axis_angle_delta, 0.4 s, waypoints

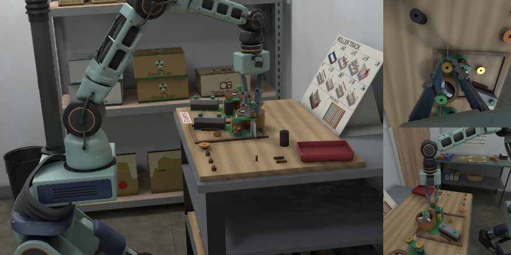R 536 132 109, 0 0 -100, -95 -31 0, 23. Base. Camera 160 -1558 614, 10 95 -31, 99 -12 -5

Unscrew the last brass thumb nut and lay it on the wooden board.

position: 0.0 0.0 0.0; rotation: 0.00 0.00 1.00 51.6; gripper: 1.5
base: 0.0 0.0 0.0
